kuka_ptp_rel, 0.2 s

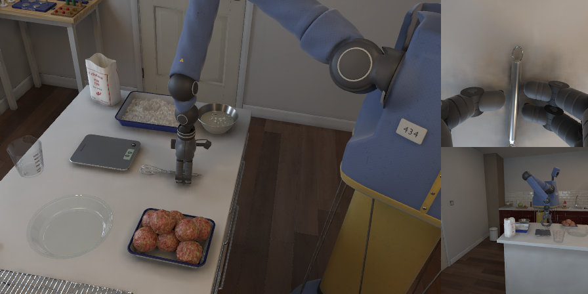R joints 28 114 -76 129 -41 -10 71, 256 -679 902, 1 -1 -100, 83 56 0, 19, tips 0 -22 158, 15 20 160, -15 20 160. Torso joints 805. Base. Camera 1093 -18 1890, -66 -41 -62, -57 82 6

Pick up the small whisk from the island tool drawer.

GRIP(12.5)
SET_thumb({thumb_x 0.0, thumb_y 1.4, thumb_z 0.0})
SET_index({index_x 0.0, index_y -3.0, index_z -0.1})
SET_middle({middle_x 0.0, middle_y -3.0, middle_z 0.0})
